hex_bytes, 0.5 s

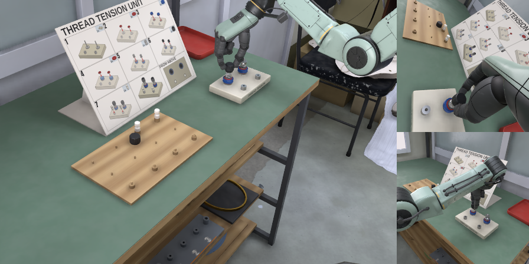R 131 627 1218, 0 100 0, -96 0 -28, 11, tips 17 35 149, 22 77 150, 8 54 84, -13 51 75. Camera 721, 3 59 81, 100 -6 0

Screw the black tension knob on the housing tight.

801800800800800800DA977676181D8518A081E800800800800800800
